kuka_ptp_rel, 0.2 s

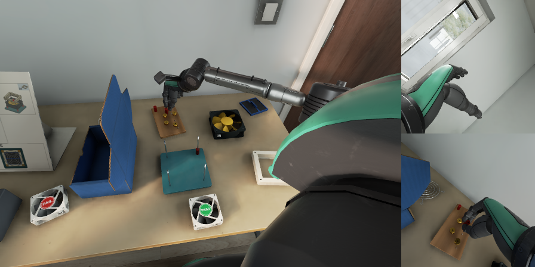R joints 43 57 -48 88 50 -47 46, 586 -324 89, 8 22 -97, 98 -22 3, 5, tips 15 35 124, 23 53 125, 6 57 125, -10 42 59, -22 41 53. L joints 71 16 20 127 -6 -87 68, 406 436 742, 99 -7 15, -3 -96 -27, 96, tips 15 12 123, 21 -106 124, 4 -106 125, -13 -107 122, -28 -104 102. Torso joints 313. Base. Head -39 46. Camera 88 -51 567, 50 -44 -75, -63 -78 4

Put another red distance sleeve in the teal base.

R: PTP_REL {A1 -2.12, A2 5.56, A3 -0.09, A4 9.31, A5 5.65, A6 1.22, A7 -7.62}
R: GRIP(0.0)
R: SET_index({index_x -0.6, index_y -1.5, index_z -0.3})
R: SET_ring({ring_x 0.6, ring_y 0.7, ring_z -1.1})
R: SET_little({little_x -0.2, little_y 0.3, little_z -1.4})
